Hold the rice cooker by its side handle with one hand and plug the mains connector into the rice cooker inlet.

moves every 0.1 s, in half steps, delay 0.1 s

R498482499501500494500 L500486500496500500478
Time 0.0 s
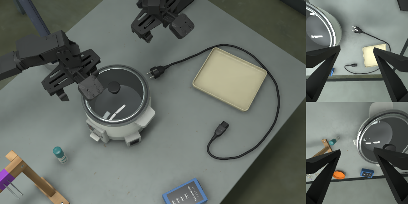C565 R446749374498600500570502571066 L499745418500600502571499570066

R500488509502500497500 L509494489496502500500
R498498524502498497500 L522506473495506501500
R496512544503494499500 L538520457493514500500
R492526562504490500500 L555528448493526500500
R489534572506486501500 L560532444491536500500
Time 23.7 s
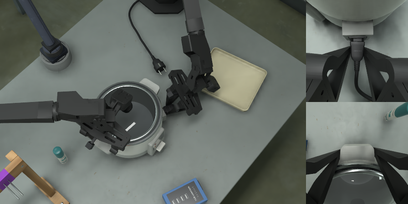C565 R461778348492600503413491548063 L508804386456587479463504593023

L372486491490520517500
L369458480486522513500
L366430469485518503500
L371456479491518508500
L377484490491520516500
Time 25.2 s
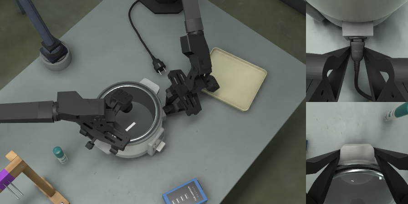C565 R461778348492600503413491548063 L508804386457588480463503593023

R505484531506494494500 L453458473490504497500
R505482515503498495500 L477462475491500495500
R503482511 L482462476
hold
hold
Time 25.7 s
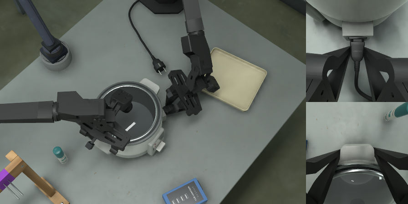C565 R461778348492600503413491548063 L508804386457588480463503593023

R504486541506492494500 L442446469487508499500
R504488569508486493500 L406438467486514501500
R506492582508484493500 L394470481488516514500
R506494591 L387504495490520526500
R507494592511482493500 L385512499490520529500
R506494594 L382504497494518522500
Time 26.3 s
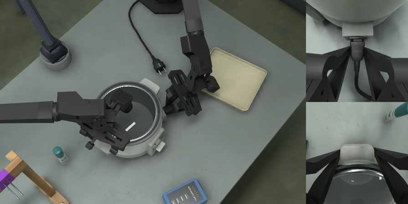C565 R461778348492600503413491548063 L508804386456587480464503593023

R507496596 L372466482494516503500
R509496602511480493500 L362428467491516488500
R508496603 L355406459488518481500
R509496602 L353400455483522486500
R509496597 L362436467481524505500
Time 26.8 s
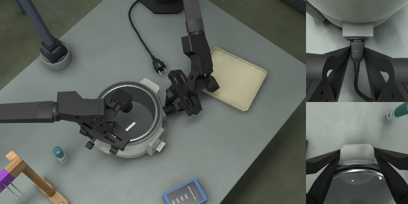C565 R461778348492600503413491548063 L507803386458588480461502592024

R509496593511482493500 L370476481482522524500
R504478500501500494500 L500478491495498501500
hold
hold
L500476491496500495500
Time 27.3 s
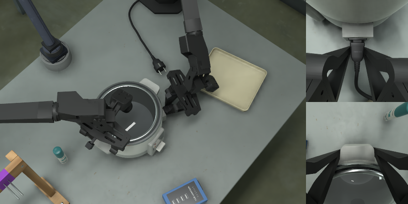C565 R461778348492600503413491548063 L507803386460590482461502592024

hold
R504478514501498494500 L484474488494504499500
R506482538504494493500 L448468482490510501500
R507486557505490491500 L421472480490514506500
R506488566507488492500 L411488486491514511500
R507490576507486492500 L400502494493516517500
R506490586509484492500 L386510497494518522500
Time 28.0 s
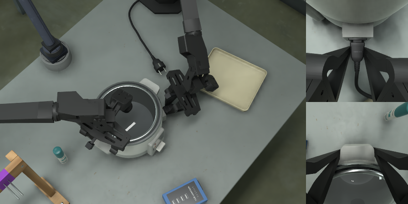C565 R461778348492600503413491548063 L507803386460590482462502593023

L384496494495518518500
R506488575507486492500 L395454479493514500500
R506488570 L394422467491512488500
R505488579 L377406462488514484500
R506488582 L376418463482518495500
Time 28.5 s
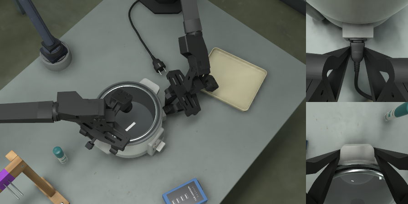C565 R461778348492600503413491548063 L507803386461590483461501592024

R507488576 L388460478483518513500
R506488577 L393490490483518530500
R507490585509484492500 L385508496485518538500
L384494494488516530500
R507488573507486492500 L395454482489514507500
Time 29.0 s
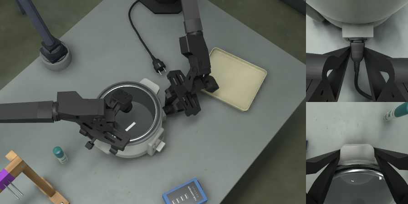C565 R461778348492600503413491548063 L507804386457588480463503593024

R508486571 L394422472489514491500
R507488580 L377404464486516488500
R508488583509484492500 L375416468484518496500
R509486577508486493500 L388456482483520513500
R511488578 L392488491485520526500
